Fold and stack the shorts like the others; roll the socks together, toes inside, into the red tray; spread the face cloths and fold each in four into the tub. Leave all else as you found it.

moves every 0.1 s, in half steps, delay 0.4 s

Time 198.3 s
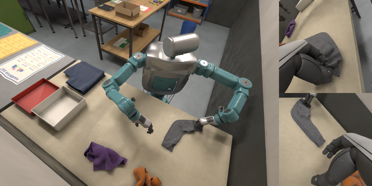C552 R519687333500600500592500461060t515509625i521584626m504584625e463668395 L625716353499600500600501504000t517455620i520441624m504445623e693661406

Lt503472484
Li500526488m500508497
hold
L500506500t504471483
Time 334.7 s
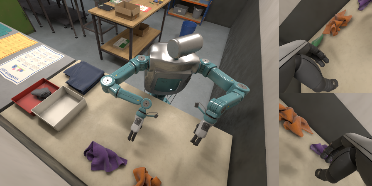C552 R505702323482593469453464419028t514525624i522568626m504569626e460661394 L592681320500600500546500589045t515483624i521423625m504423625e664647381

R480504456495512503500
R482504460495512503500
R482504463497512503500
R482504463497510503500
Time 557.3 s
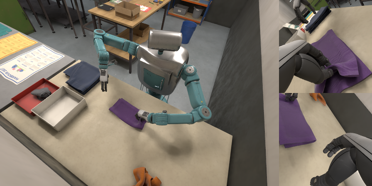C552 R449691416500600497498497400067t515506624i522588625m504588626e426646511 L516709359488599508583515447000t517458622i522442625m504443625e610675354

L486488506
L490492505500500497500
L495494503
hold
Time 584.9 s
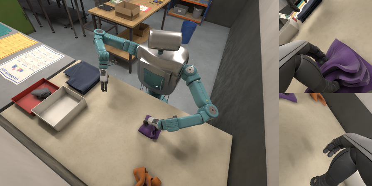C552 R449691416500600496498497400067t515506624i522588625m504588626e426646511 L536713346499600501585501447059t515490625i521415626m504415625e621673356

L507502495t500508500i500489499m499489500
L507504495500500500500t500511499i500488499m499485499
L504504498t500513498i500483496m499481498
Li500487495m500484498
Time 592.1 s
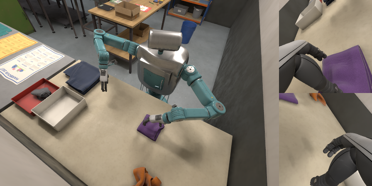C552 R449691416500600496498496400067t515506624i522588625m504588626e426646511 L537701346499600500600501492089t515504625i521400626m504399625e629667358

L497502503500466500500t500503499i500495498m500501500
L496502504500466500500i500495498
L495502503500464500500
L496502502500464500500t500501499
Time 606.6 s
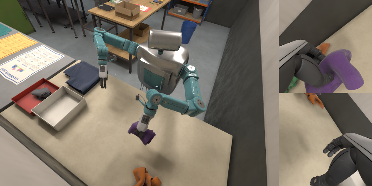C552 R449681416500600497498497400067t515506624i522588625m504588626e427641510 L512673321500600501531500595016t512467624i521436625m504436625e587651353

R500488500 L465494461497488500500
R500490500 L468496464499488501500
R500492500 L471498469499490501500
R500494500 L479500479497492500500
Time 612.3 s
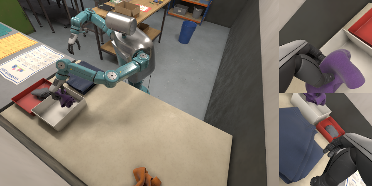C552 R372676500499600497461497408067t515506624i522588625m504588626e388640596 L382682383500600500550500587016t514468624i521436625m504436625e465654398

L503528500
L497528497
L491526495
L485524492
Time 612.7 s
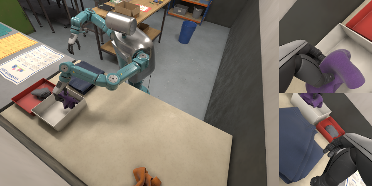C552 R372676500499600497461497408067t515506624i522588625m504588626e388640596 L383689384500600500550500587016t514468624i521436625m504436625e467658396

L482522487
L481518486
L481518486
L481516486
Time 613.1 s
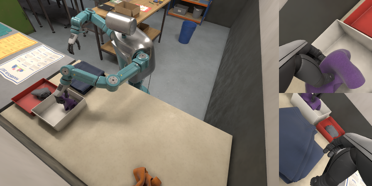C552 R372676500499600497461497408067t515506624i522588625m504588626e388640596 L382694383500600501550500587016t514468624i521436625m504436625e466661397

L478516486
L478516486
L479518487
L484522491
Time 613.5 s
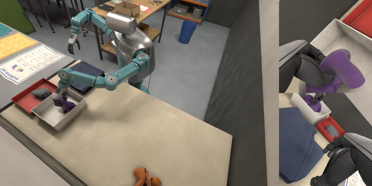C552 R372676500499600497461497408067t515506624i522588625m504588626e388640596 L378698380500600501550499587016t514468624i521436625m504436625e464661399

L487526494
L490528496
L494528498
L499528501499500501500
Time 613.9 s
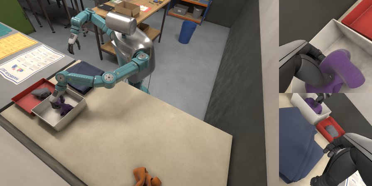C552 R372676500499600497461497408067t515506624i522588625m504588626e388640596 L373702377500600501550499587016t514468624i521436625m504436625e459662404

L500524503
L501518501
L501512501
hold
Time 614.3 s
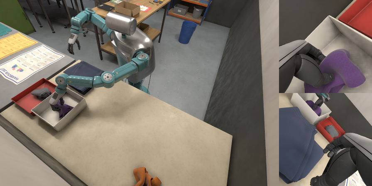C552 R372676500499600497461497408067t515506624i522588625m504588626e388640596 L372707376500600501550500587016t514468624i521436625m504436625e457664406

L500506500
hold
hold
hold
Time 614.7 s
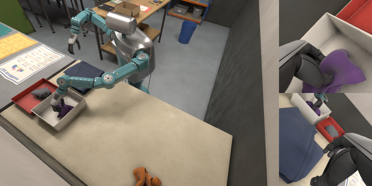C552 R373676500499600497461497408067t515506624i522588625m504588626e388640596 L372710377499600500550501587016t514467624i521436625m504436625e458666406

Lt502484495i500511497m500505499
Lt501496499i500503499m500501500
Lt501504501i500498500m500498501
Lt501505500m500498500
Lt501504500i500499499m500498500
Lt501504500m500498500
Lt501504500i500498499m500497500
Lt501505500i500497500m500496500
Lt501506500i500496500m500495500
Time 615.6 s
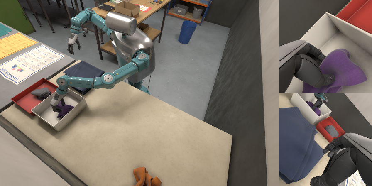C552 R372676500499600497461497408067t515506624i522588625m504588626e388640596 L372710376499600500550501587024t515472624i521433626m504434625e458666406

Lt500507500i500495500m500494500
L501504501t500508500i500494500m500494500
Lt500508500i500494500m500497500
L500504500t500509500m500497500
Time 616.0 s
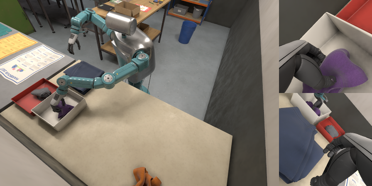C552 R372676500499600497461497408067t515506624i522588625m504588626e388640596 L372710376499600500550500587029t515475624i521431625m504431625e458666406

Lt500509500m500497500
Lt500509500i500497500m500496500
L500502500
L500504500
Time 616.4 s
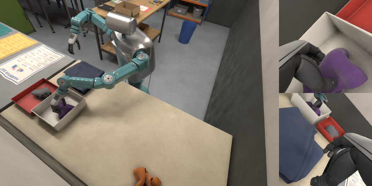C552 R372676500499600497461497408067t515506624i522588625m504588626e388640596 L372711377499600500550500587044t515483624i521424625m504425625e458666406

Lt500505500i500496500m500496500
Lt501504500
Li500496500m500496500
Lt501504500i500496500m500496500
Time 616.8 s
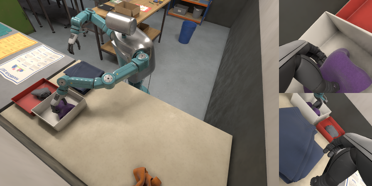C552 R372676500499600497461497408067t515506624i522588625m504588626e388640596 L372711377499600500550500587054t515491624i521421625m504421625e458666406

hold
L500504500
Lt500503500i500497500m500496500
Lt500503500
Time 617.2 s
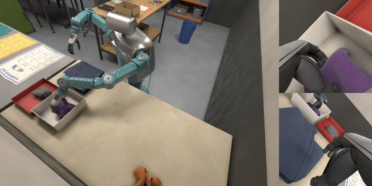C552 R372676500499600497461497408067t515506624i522588625m504588626e388640596 L372711377499600500550500587061t515494624i521417625m504418625e458666406

Lt500503501m500496501
hold
Lt500503500i500498500m500497500
L500504500t500504500i500496501m500496500
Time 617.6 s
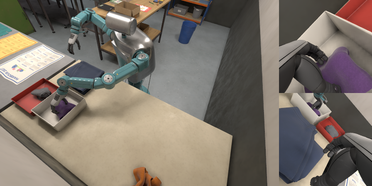C552 R372676500499600497461497408067t515506624i522588625m504588626e388640596 L372711377499600500550500587068t515496624i521413625m504414625e458667406

Lt500505500i500495501m501495500
Lt500507500i500495500m500495500
hold
Lt500504499
Lt500497500i500502500m500502500
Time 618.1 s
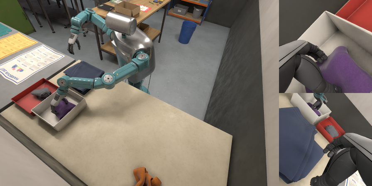C552 R372676500499600497461497408067t515506624i522588625m504588626e388640596 L372711377499600500550500587075t515499624i521409626m504409625e458667406

Lt500488501i499507501m500505500
Lt501484502i499509501m500506500
L499500499t501489502i500504501m500502500
L499498499t500501500i500496500m500496500
L499498499t500509499i500490499m500493500
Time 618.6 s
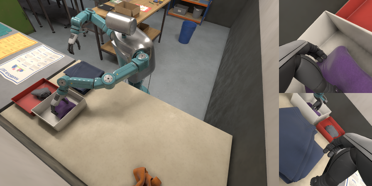C552 R372676500499600497461497408067t515506624i522588625m504588626e388640596 L372711377499600500550500587084t515504624i521406625m504405625e458667406

Lt500510498m500494500
L500500500t500509498i500495499
Lt500509499i500496500m500496500
L500502500m500497500
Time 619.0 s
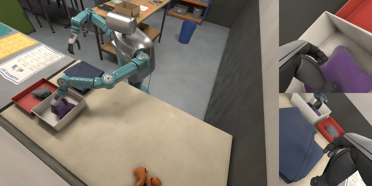C552 R372676500499600497461497408067t515506624i522588625m504588626e388640596 L372711377500600500550500587072t515495626i521410626m504408625e458666406

L500504500t501505499
hold
Lt501496501i500502500m500501500
L499504499t501489503i500506501m500503500
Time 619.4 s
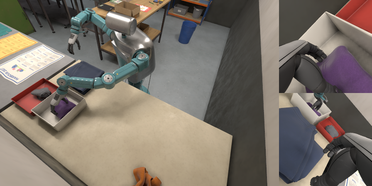C552 R372676500499600497461497408067t515506624i522588625m504588626e388640596 L372711377499600500550500587090t515507624i521401625m504402626e458666406

Lt500486503i500507501m500504500
Lt500491502i500504501
L500504500t500496500i500501500m500501500
Lt501500500i500498500
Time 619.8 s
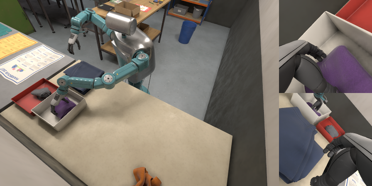C552 R372676500499600497461497408067t515506624i522588625m504588626e388640596 L372711377499600500550500587092t515508624i521402626m504402625e458666406

Lt501501499i500498499m500499500
hold
Lt500501500
Lt500501500
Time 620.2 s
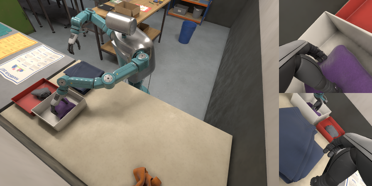C552 R373676500499600497461496408067t515506624i522588625m504588626e388640596 L372711377499600500550500587080t515501626i521406627m504405625e458666406

Lm500501500
hold
hold
L500498500i500499500m500499500
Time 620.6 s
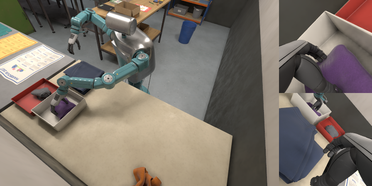C552 R372676500499600497461497408067t515506624i522588625m504588626e388640596 L372711377499600500550500587082t515502625i521405626m504405625e458667406

L500492500t500502500i500498500m500498500
L500482500i500497500m500497500
L500470500i500499500m500498500
L500460500m500501500
L500454500t500494501i500505501m500503500
L501452501t500501500i500501500m500501500
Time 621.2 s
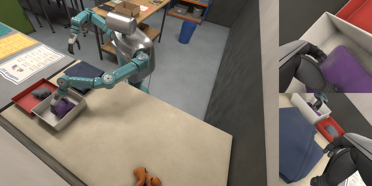C552 R372676500499600497461497408067t515506624i522588625m504588626e388640596 L372709377500600500550500587086t515504625i521402626m504403625e458666406

L503454503t501500500
L504454501t500494501i500504501m500502500
L504454501t500499499i500501500m500501500
L504458501
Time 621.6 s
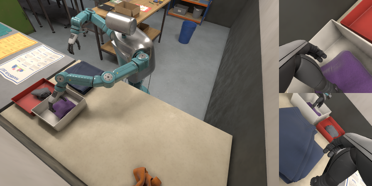C552 R372676500499600497461497408067t515506624i522588625m504588626e388640596 L372700377499600500550500587082t515502626i521405626m504405625e458661405

L504464501t500502499i500499499
L503474503m500502500
L501484501t500491501i500505501m500504500
L500494500t500499500i501500500m500501500
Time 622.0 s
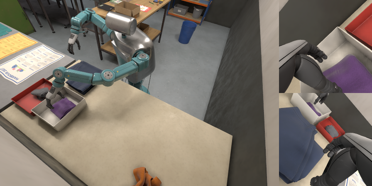C552 R372676500499600497461497408067t515506624i522588625m504588626e388640596 L373691377499600500550500587080t515501625i521406626m504405625e458657405

Lt500491501i500506501m500503500
L500500500t500504499i500498499m500498500
Li500498499m500498500
B500501501
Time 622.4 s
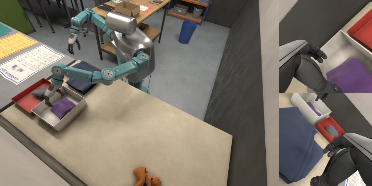C552 R372676500499600497461497408067t515506624i522588625m504588626e388640596 L374687377499600500550500587075t515498625i521408626m504408625e458655405

B499506504
B497516512
B494528521
B491539528
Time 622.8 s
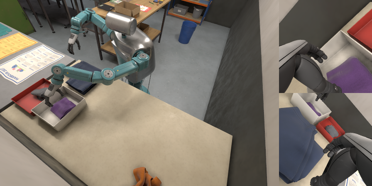C552 R372676500499600497461497408067t515506624i522588625m504588626e388640596 L374687377499600500550500587078t515499625i521407626m504407626e458655405

B489548534
B488554540
B486559544
B485562546
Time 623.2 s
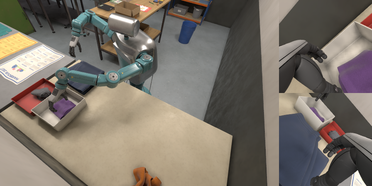C552 R380676488499600496465496406067t515506624i522588625m504588626e390640587 L387687365500600500546500589080t515501624i521406625m504406625e467655399

B485562546
B486561545
B487557542
B488551538
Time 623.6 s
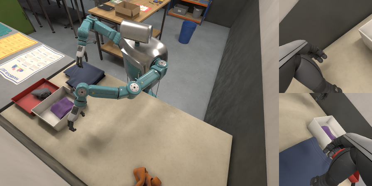C552 R408676451500600497479497402067t515506624i522588625m504588626e405640548 L432687331499600500533500595080t515501624i521406625m504406625e510655374

B490543533
B492534526
B495524518
B497512509
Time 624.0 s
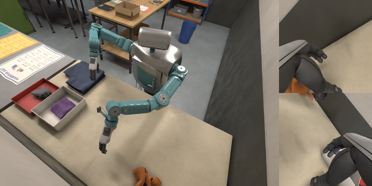C552 R438676422500600497492497400067t515506624i522588625m504588626e422640518 L478687306499600500520500598080t515501624i521406625m504406625e549655359

hold
hold
hold
hold
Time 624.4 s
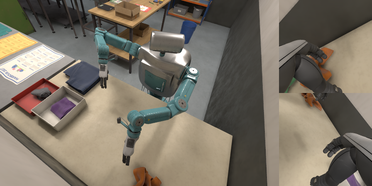C552 R452676410500600497497497400067t515506624i522588625m504588626e430640506 L499687297499600500514500599080t515501624i521406625m504406625e565655354

hold
hold
L504500498499502501500t500499500i500501500
L511500497497506500500t500497500i500503500m500503500
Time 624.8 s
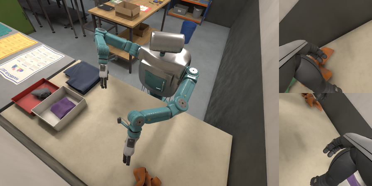C552 R452676411500600497497497400067t515506624i522588625m504588626e430640505 L498687297499600500514500599080t515501624i521406625m504406625e566655354

L521502494496512502500m500501500
L529500494495516503500t500490501i500507501m500504500
L539500489492520503500t500496500i500504500m500504500
L543502488489524503500t500496500i500503500m500502500
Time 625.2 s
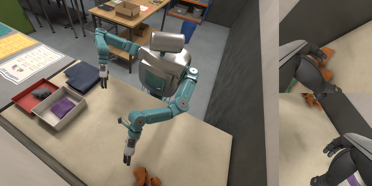C552 R452676411500600497497497400067t515506624i522588625m504588626e430640505 L499687297499600499515501599079t515501624i521406625m504406625e567655354

L544502486489524503500t500491500i500507500m500504500
L543502488490524505500t500499500i500503500m500504500
L543500488490524505500t500498500i500504500m500505500
L544502486490526505500t500498500i500504500m500505500
